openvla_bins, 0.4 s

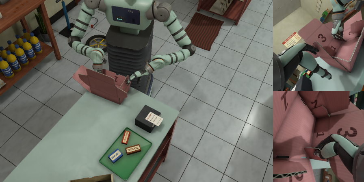R -257 -34 1670, -40 71 59, 50 70 -51, 0, tips 11 35 104, 17 43 105, 1 44 105. L -21 -54 1615, -45 72 52, 71 -7 71, 81, tips 13 7 104, 18 -85 105, 3 -86 105. Base. Camera 2180, 2 -59 -80

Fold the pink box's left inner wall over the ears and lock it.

128 128 128 128 128 128 0 128 128 128 128 128 128 128 127 127 127 127 129 128 128 128 255 128 128 128 128 128 128 128 128 128 128 128 128
